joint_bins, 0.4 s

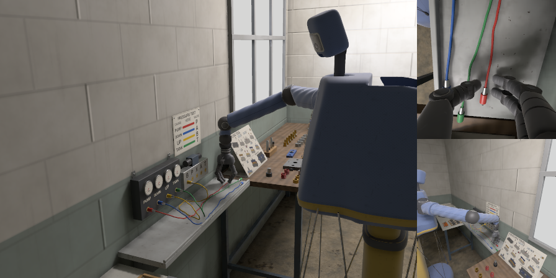R joints 89 60 -112 83 -67 2 112, 762 -595 32, 1 0 -100, 100 3 1, 21, tips 0 -22 177, 15 21 178, -15 20 178. Torso joints 825. Base. Camera -99 1441 841, 42 -88 -24, -91 -42 -4

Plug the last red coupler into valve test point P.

129 129 122 121 132 132 121 35 128 128 128 128 128 128 128 128 128 127 128 128 128
